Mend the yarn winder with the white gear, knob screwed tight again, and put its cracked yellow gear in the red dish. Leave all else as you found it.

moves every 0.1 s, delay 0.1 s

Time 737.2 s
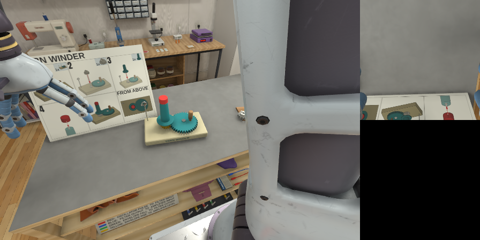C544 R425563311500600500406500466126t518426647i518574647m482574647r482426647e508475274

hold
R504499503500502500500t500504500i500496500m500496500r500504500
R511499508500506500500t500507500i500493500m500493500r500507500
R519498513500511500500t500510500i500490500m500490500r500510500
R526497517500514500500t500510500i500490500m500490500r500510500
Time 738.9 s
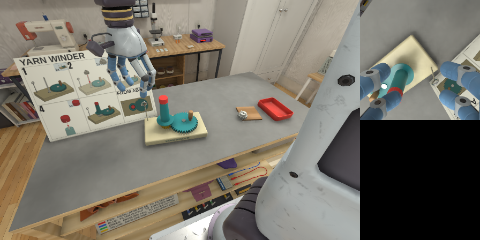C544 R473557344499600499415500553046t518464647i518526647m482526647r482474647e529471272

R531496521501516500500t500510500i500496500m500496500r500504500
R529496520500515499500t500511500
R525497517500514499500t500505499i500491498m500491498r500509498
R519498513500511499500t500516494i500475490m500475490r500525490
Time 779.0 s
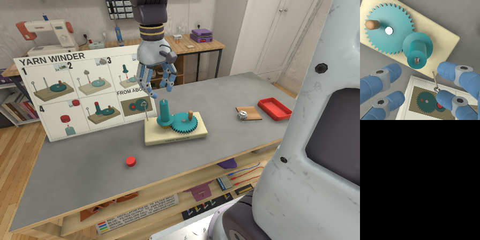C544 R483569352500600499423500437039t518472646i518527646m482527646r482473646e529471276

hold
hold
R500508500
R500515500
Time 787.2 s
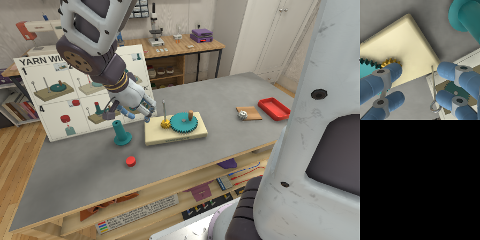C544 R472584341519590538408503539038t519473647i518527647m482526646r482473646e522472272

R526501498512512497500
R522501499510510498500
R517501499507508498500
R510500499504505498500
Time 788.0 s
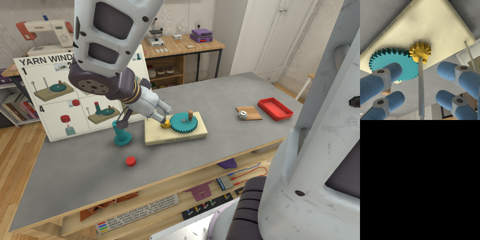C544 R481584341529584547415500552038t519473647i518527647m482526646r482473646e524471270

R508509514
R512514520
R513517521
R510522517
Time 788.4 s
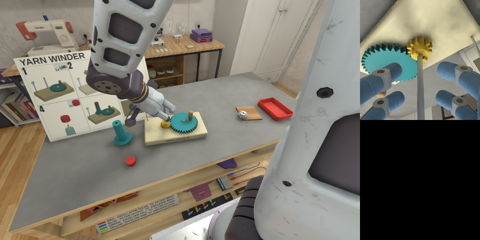C544 R486589348529584546415500553038t519473647i518527647m482526646r482473646e521472275

R506525510t500502500i500498500m500499500r500501500
R502521504t500506500i500495500m500495500r500505500
R500514501500500501500t500509500i500492500m500492500r500508500
R500508500t500506500i500495500m500494500r500510500
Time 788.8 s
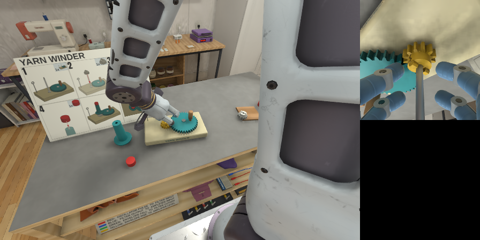C544 R487598351528584546415500553026t519480647i518522647m482521646r482479646e516474280

Rt500506500i500495500m500496500r500504500
Rt500499500i500499500m500496500r500504500
Rt500505498i500493498m500495498r500504498
Rt500510496i500487495m500489496r500510496
Rt500514495i500483493m500486494r500514494
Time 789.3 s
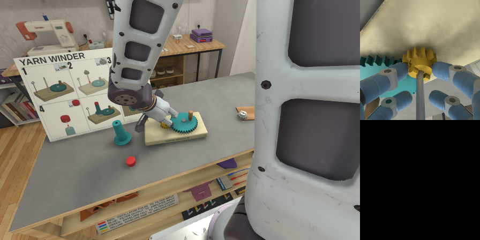C544 R487598351528584546415500552024t518481647i518520647m482516645r482484645e516474280

Ri500484494m500489496r500511496
R500495500i500483495
R500489500
R500481500i500483494
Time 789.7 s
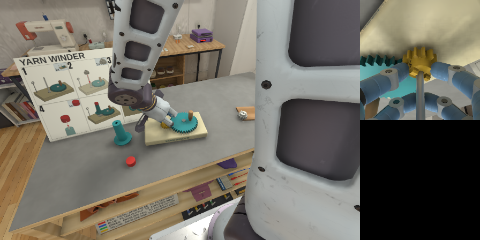C544 R487597351528584546415500552022t519482646i518519646m482507642r482494642e517474279

R500476500
R500470500
R500467501
R500465500
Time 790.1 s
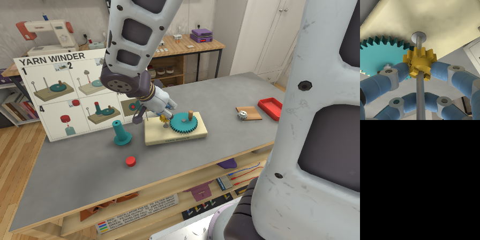C544 R487586351528584546415499552021t519482646i518519647m482507642r482494642e525471273

R500466500
R500466500
R500468500
R500472500
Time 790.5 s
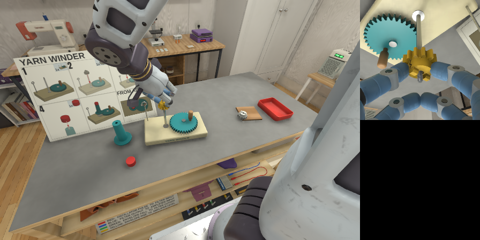C544 R487569351528584546415499552021t519482647i518519646m482507642r482494642e531470266

R500479501
R500488500
hold
hold
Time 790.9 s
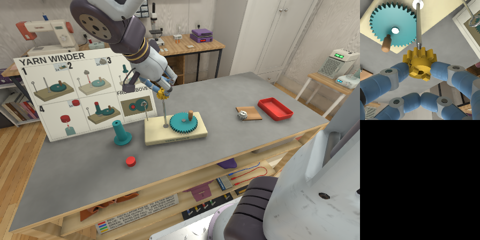C544 R487563351528584546415499552021t519482647i518519646m482507642r482494642e534470265

hold
R507495502500501500500
R515491504500502500500
R526494507500504500500
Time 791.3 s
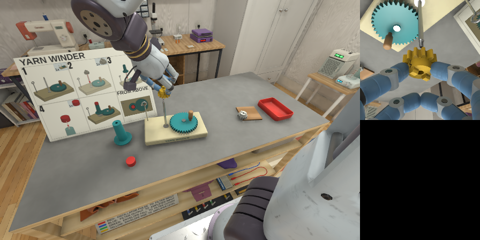C544 R492561352529584546416499554021t519482647i518519646m482507642r482494642e535470263

R536501509500504499500
R544506511500505499500
R549510512500506500500
R551513513500507500500
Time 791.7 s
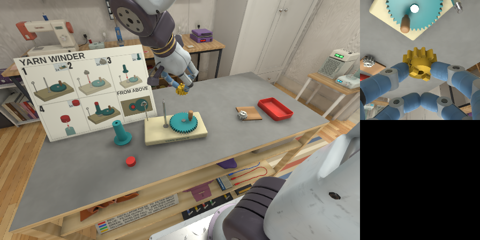C544 R508564356532584543420500560021t519482647i518519646m482507642r482494642e539470260

R551514512500506500500
R550514513500506499500
R551514513501506499500
R551515513501506500500
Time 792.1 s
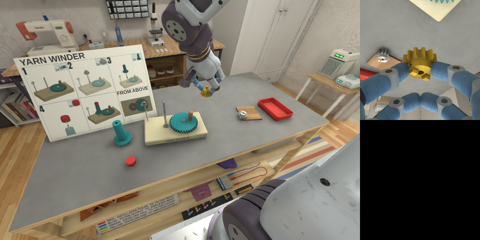C544 R534571362536584540426500568021t519482647i518519646m482507642r482494642e539470260

R551515513500507500500
R550515513500507499500
R550515513500506499500
R551514513500506499500
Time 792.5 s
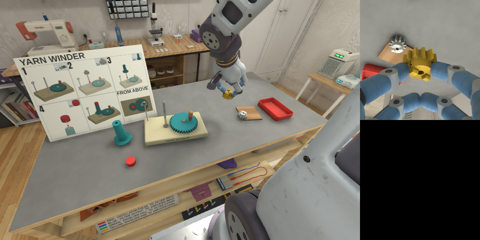C544 R553576367539584536432500574021t519482647i518519646m482507642r482494642e538470267

R551515513501506499500
R551515513501506499500
R551515513500507500500
R551515514500507500500
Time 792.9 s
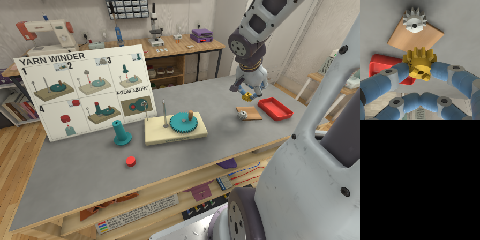C544 R575583372543584533440500580021t519482647i518519646m482507642r482494642e541471278

R551515514500506499500
R550514513500506499500
R549514513501506499500
R544513512501506499500
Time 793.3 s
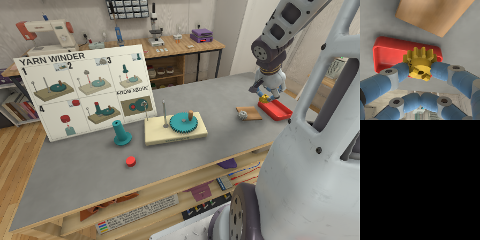C544 R597589378546584529447500585021t519482647i518519646m482507642r482494642e548475291

R538511511500505499500
R529508508500503500500
R521506506500502500500
R511502503
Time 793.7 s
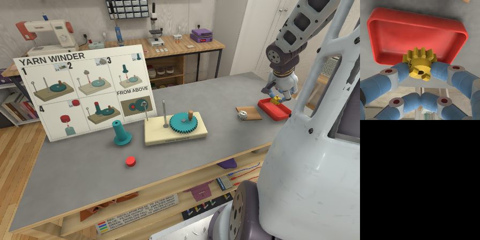C544 R610593381547584526452500588021t519482647i518519646m482507642r482494642e554478298

hold
R500500500
hold
R500502500
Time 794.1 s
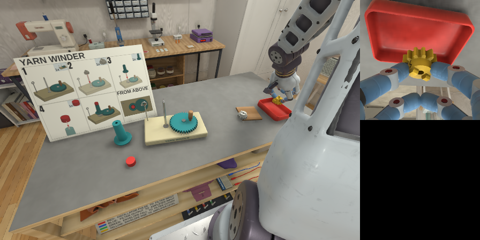C544 R611593381547584526452500588021t519482647i518519646m482507642r482494642e555478299

R500509500
R500518500
R501524500
R501525500501501500500
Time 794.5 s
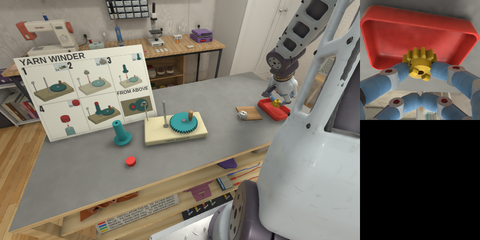C544 R611601381547584526452500588021t519482647i518519646m482507642r482494642e556480303

R501519500
R501512500
R500505500
hold
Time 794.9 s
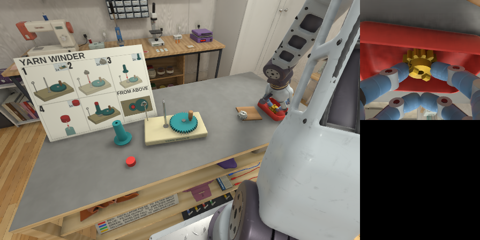C544 R612606381548584526453499588021t518482647i518519646m482507642r482494642e558482307

hold
R500501500
Rt500509497i500487495m500498499r500502499
Rt500503499i500496499m500499500r500501500
Rt500499500i500501500m500501500r500499500
hold
Rt500499500m500501500r500499500
R501500500t500499500i500501500m500501500r500499500
Rt500497500i500503500m500503500r500497500
Rt500493500i500507500m500511502r500489502
R500500500m500513503r500486503
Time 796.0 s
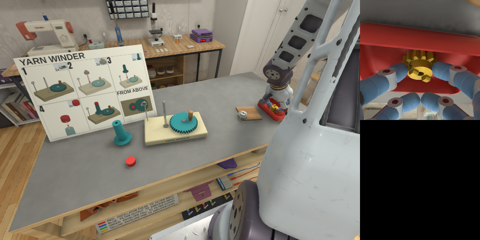C544 R612606381548584526453499588028t518478647i518522647m482509642r482491642e558482307

Rt500497500i500503500m500512503r500487503
Ri500499500m500508502
Rt500501500m500505502r500495502
Ri500499500m500503501r500497501
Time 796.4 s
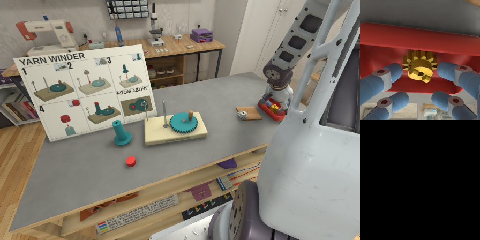C544 R612606381548584526453499588036t518474647i518526647m482523646r482477646e558482307

hold
Rm500501500
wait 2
R500491500t500499500i500502500m500502500r500498500
R498482499500499500500
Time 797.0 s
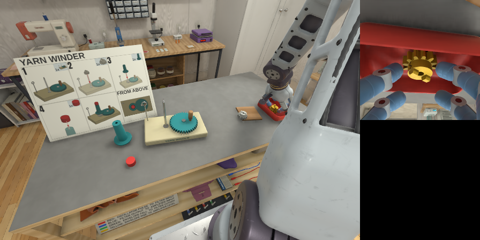C544 R612603381548584526453499588036t518474647i518526647m482526646r482474646e558482306

R489478496500497500500
R478480492500494500500
R465485487500492500500
R456492484499491500500
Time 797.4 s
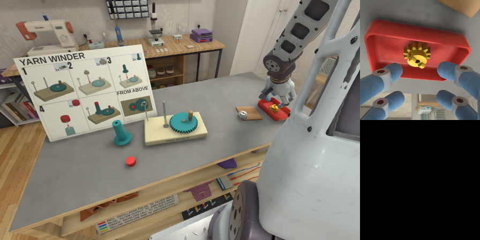C544 R600596377545584531445499583038t518473647i518527647m482527646r482473646e552477296

R452497483499491500500
R452500483500490500500
R452502483500490500500
R453502483500491500500
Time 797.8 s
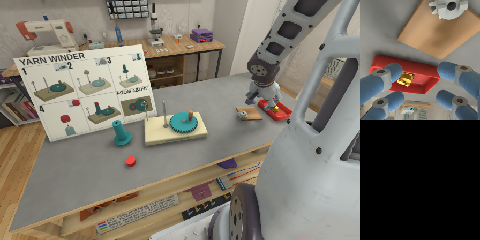C544 R582595371542584536434500575038t518473647i518527647m482527646r482473646e544473286

R458502485500492501500
R465502488500493501500
R473502491500494501500
R481501493500496501500
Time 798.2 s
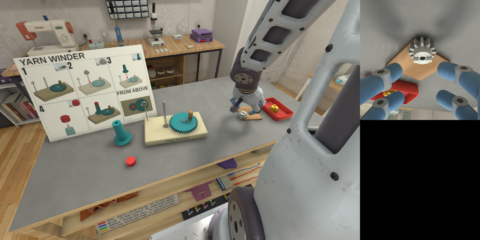C544 R566596365537583541427500568038t518473647i518527647m482527646r482473646e540471279

R490501496499498500500
hold
hold
hold
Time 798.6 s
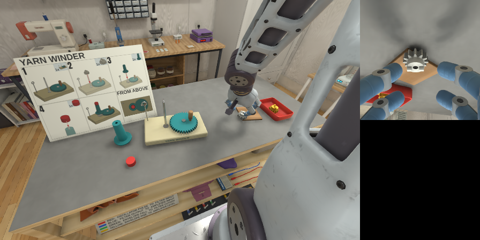C544 R563596364537584540426500567038t518473647i518527647m482527646r482473646e539471278

R507504505500504501500
R514508510500509501500
R518511513500512500500
R518511513500512500500
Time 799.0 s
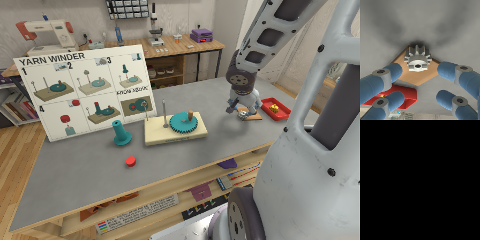C544 R568599368540584536433500575038t518473647i518527647m482527646r482473646e540473285

R512511509500508500500
R504510503t500502500i500498500m500498500r500501500
R500508500t500506500i500495500m500495500r500505500
R499507500t500509500i500491500m500492500r500508500
